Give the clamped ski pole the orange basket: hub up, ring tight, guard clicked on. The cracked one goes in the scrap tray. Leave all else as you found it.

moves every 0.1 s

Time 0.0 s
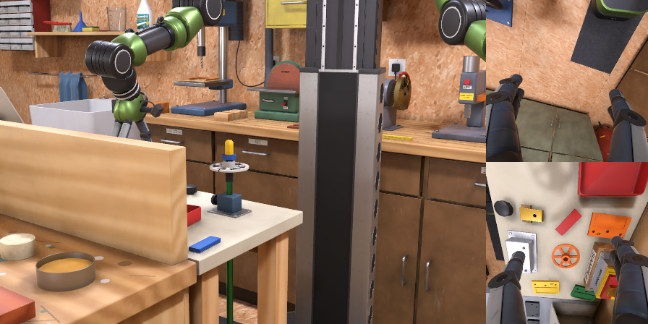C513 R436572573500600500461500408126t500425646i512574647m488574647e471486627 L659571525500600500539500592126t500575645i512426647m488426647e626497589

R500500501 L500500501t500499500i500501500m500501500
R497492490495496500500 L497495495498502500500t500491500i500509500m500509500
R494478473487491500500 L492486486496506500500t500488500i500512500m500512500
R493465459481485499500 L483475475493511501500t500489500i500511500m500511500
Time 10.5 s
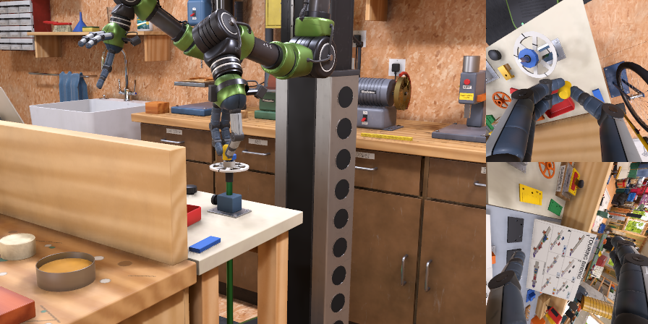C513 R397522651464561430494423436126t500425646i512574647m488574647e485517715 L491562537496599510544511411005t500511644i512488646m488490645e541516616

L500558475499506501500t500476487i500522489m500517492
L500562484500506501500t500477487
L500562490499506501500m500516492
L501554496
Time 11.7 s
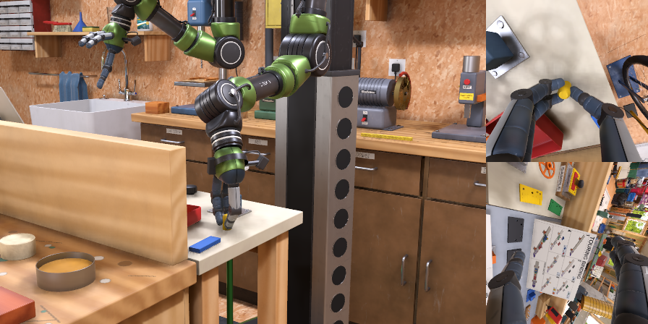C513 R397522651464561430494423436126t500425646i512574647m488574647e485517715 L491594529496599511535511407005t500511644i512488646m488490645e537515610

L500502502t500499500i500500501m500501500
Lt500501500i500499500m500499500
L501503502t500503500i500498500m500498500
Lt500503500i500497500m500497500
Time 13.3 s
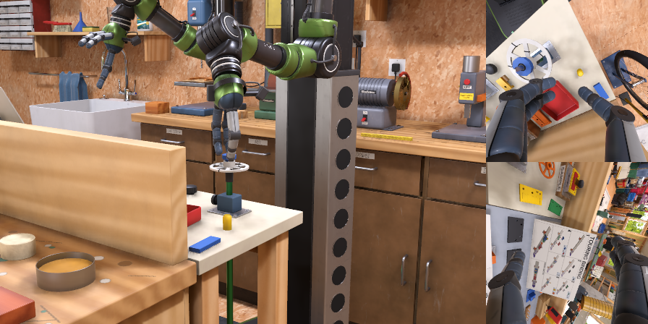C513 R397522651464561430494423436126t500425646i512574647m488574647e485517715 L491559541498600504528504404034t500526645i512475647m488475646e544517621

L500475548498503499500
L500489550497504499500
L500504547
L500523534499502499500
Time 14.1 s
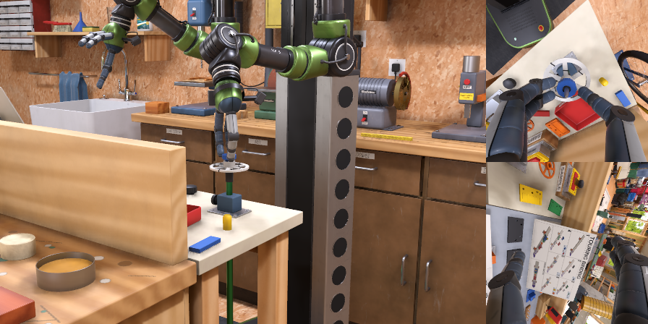C513 R397522651464561430494423436126t500425646i512574647m488574647e485517714 L491565559500600500523500403034t500526645i512475647m488475646e556517631

hold
hold
hold
hold
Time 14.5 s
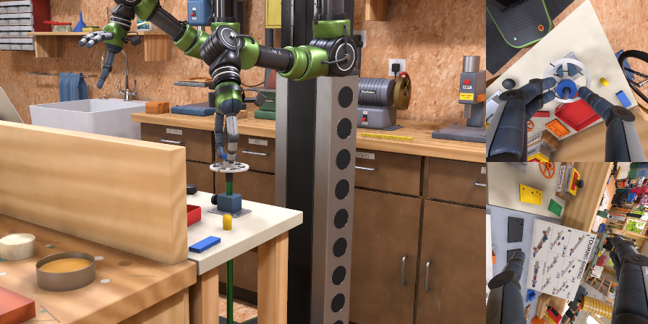C513 R397522651464561430494423436126t500425646i512574647m488574647e485517715 L491566559500600500523500403034t500526645i512475647m488475646e556517631

hold
L485501506
L475500511
L490500519
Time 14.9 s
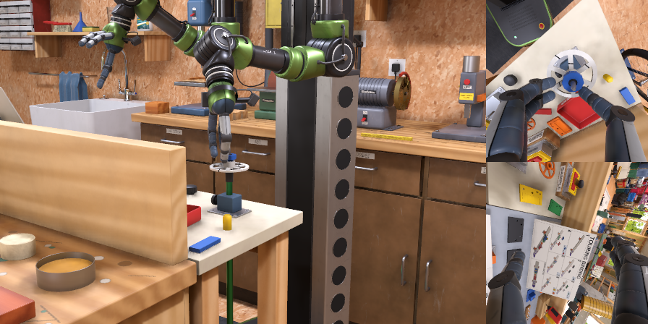C513 R397522651464561430494423436126t500425646i512574647m488574647e485517715 L486566560500600500523500403034t500526645i512475647m488475646e554517629

L517500522
L539500511
L547501496
L529501479t500489498
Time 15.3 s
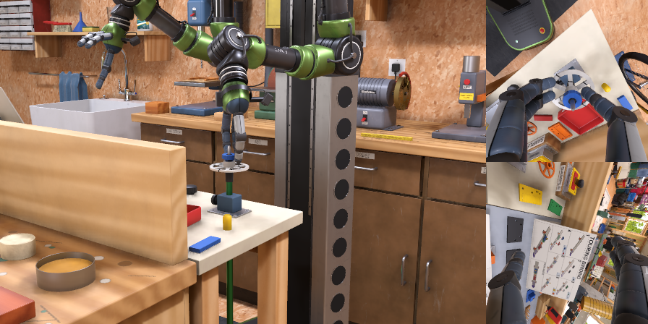C513 R396522651464562430494424436126t500425646i512574647m488574647e485517715 L495566562500600500523500403039t500531646i512475647m488475646e561516635

L501500468
L471501473t500498500
L454501487
L456501508t500501500m500512499
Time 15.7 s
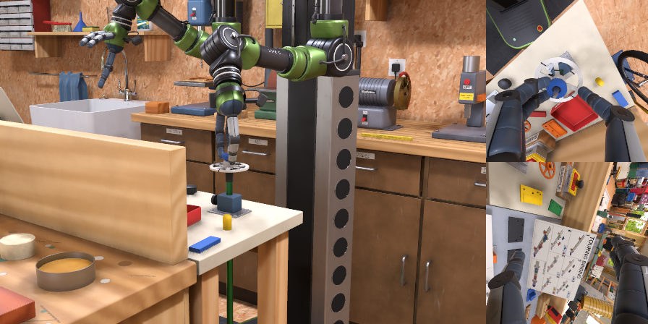C513 R397522652464561430494423436126t500425646i512574647m488574647e485517714 L489565555500600501523501403040t500525646i512466648m488471647e553517629

L472500526t500501500i500508499m500510499
L505501535i500508499m500503500
L532499533i500503500
L545499514m500499500
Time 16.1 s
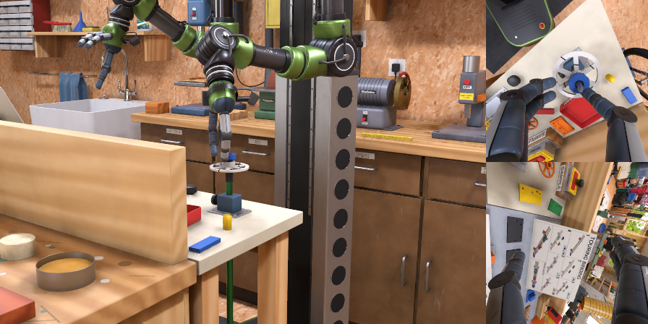C513 R396522651464562430494424436126t500425646i512574647m488574647e485517714 L489565563499600499523499403042t500535647i512476647m488476647e557516631

L545501494i500499500
L522501476t500489498m500499500
L493500466t500495499
L466501474t500499500
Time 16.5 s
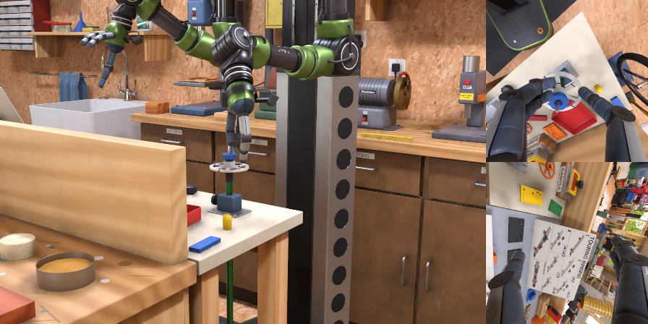C513 R398522652464561430495423436126t500425646i512574647m488574647e485517715 L497566556500600501523501403038t500526645i512475647m488467648e558516634

L453500490
L460500512m500513498
L478500529i500510499
L510501536m500502500
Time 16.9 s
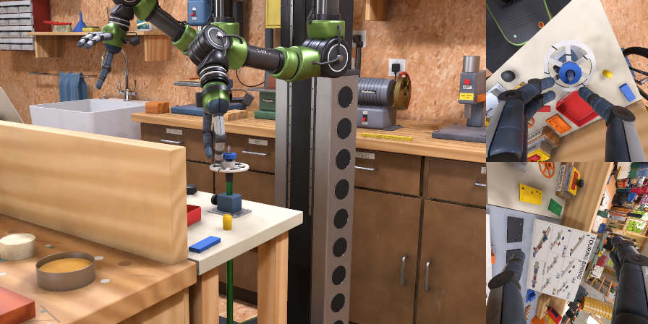C513 R396523651464562430494424436126t500425646i512574647m488574647e484517714 L485566559500600500523500403034t500526645i512474647m488476646e552517627

L535499530i500502500
L545499509
L543501491t500493499m500499500
L517501474t500489498
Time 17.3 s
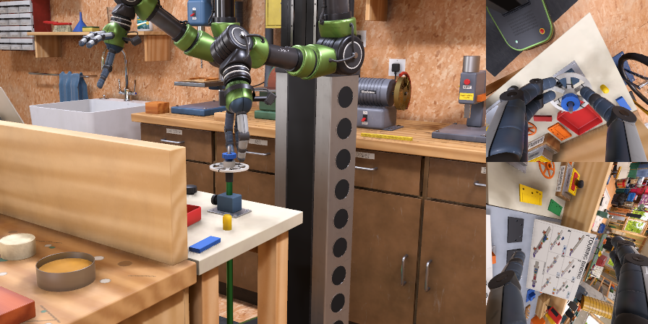C513 R397522651464561430495423436126t500425646i512574647m488574647e485517715 L498565561500600500523500403035t500527646i512475647m488475647e561516635

L489500466t500496499
L464501476t500499500
L452500493
L462500515t500501500m500513498
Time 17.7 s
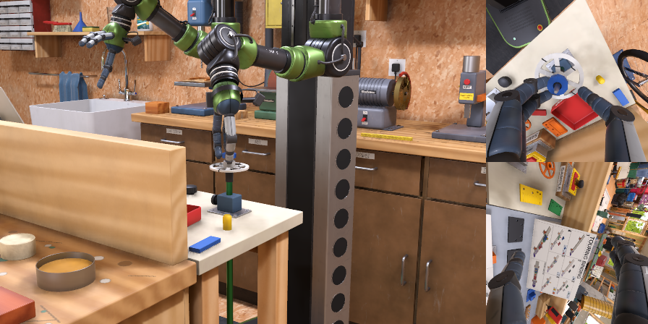C513 R397522652464561430494423436126t500425646i512574647m488574647e484517714 L488565555500600501523501403039t500525645i512468648m488472647e553517629

L481500531t500501500i500510498m500507499
L514501536m500502500
L538500528i500502499
L545499506
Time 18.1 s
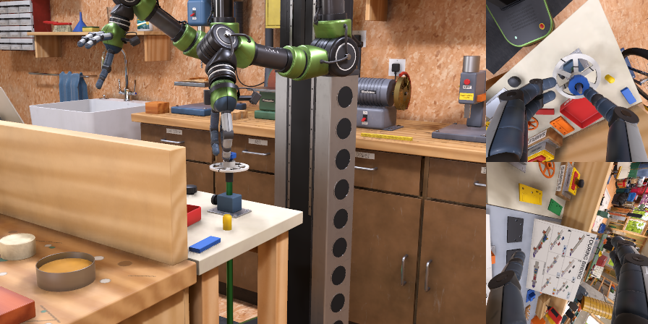C513 R396522651464562430494424436126t500425646i512574647m488574647e485517715 L491565563500600499523500403043t500536647i512476646m488475647e557516631

L542501488t500492499i500499500
L513500472t500490498
L484500466t500497499
L461501479
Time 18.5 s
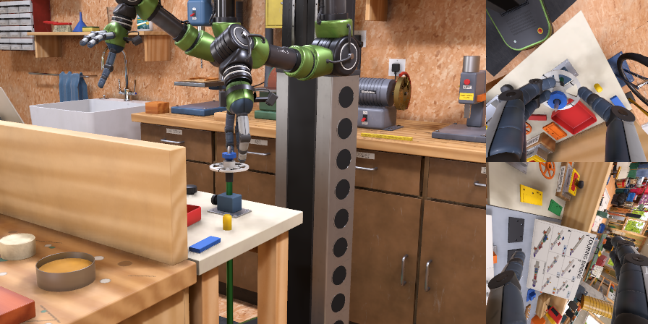C513 R398522652464561430495423436126t500425646i512574647m488574647e485517715 L496565556500600501523501403038t500525645i512475646m488464648e557516633

L451500496
L464500518t500501501i500502500m500513498
L486500532i500510499
L519500535i500505500m500501500
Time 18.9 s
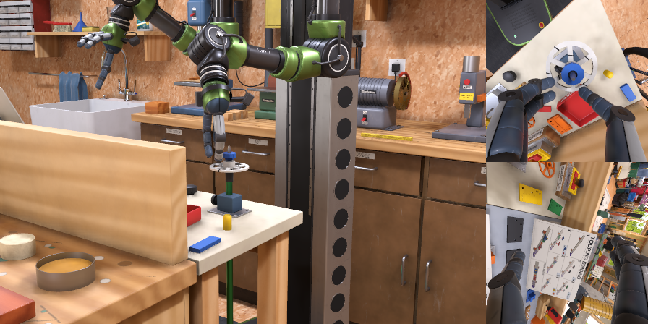C513 R396523651464562430494424436126t500425646i512574647m488574647e485517714 L485565560500600500523500403034t500526646i512475647m488476646e552517628

L541499525i500501500
L545500503
L538502485t500491498
L507500470t500491498
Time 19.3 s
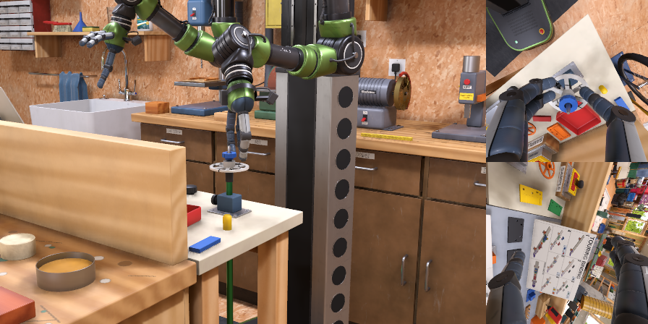C513 R397522651464561430495423436126t500425646i512574647m488574647e485517715 L497565562500600500523500403036t500528646i512475647m488475647e561516635

L479500467t500498499
L459501482
L452500500
L467500520m500513498
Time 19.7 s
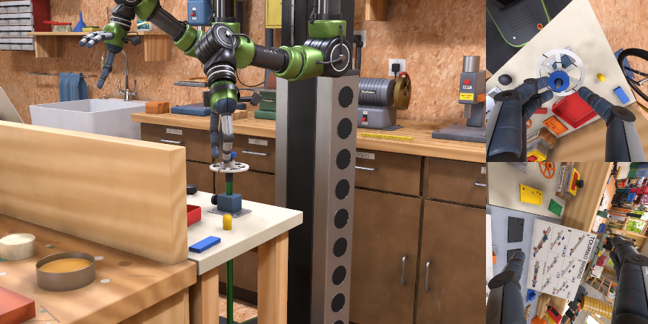C513 R397522652464561430494423436126t500425646i512574647m488574647e484517714 L489565555500600501523501403040t500526645i512467648m488472647e552517628

L492500534i500510498m500505499
L523500534i500504500m500501500
L542499523i500501500
L544500499t500499500
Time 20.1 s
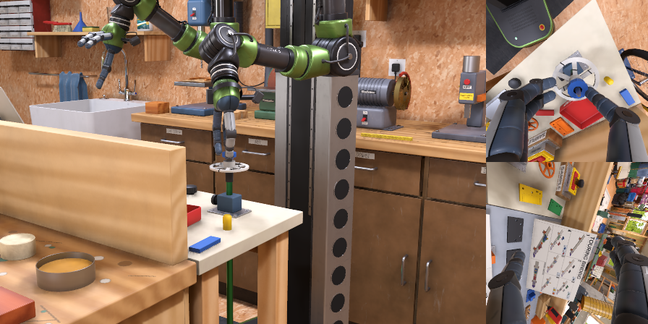C513 R397522651464562430494424436126t500425646i512574647m488574647e485517715 L492565563500600500523500403042t500535646i512475647m488476647e558516632

L535501482t500490499
L503500469t500493499
L475501469t500498500
L457501485
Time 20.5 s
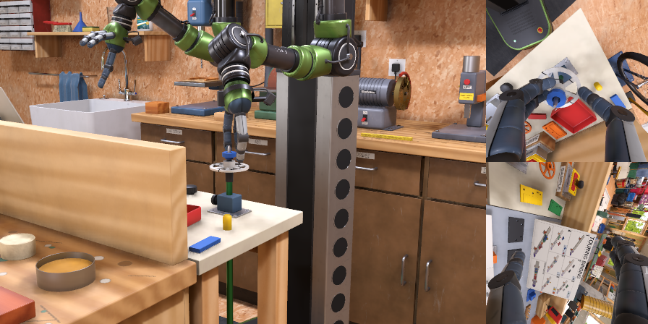C513 R398522652464561430495423436126t500425646i512574647m488574647e485517715 L496565556500600501523501403038t500525645i512475647m488466648e556516632

L453500503t500501500m500510498
L470499522i500506499m500511498
L497500536i500509499m500504499
L527500533i500503500m500501500
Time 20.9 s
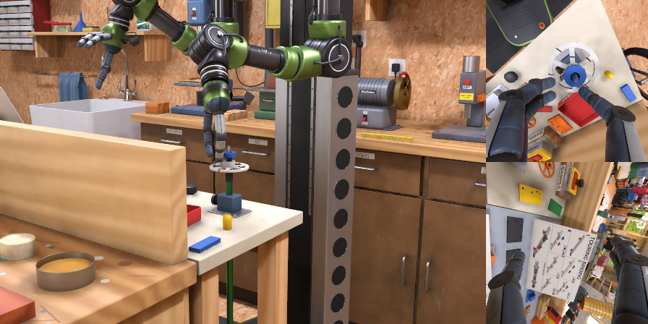C513 R396523651464562430494424436126t500425646i512574647m488574647e485517714 L486565561500600500523500403033t500526645i512475647m488476646e553517628

L544499519i500501500m500499500
L544500496
L529501479t500489499
L498500468
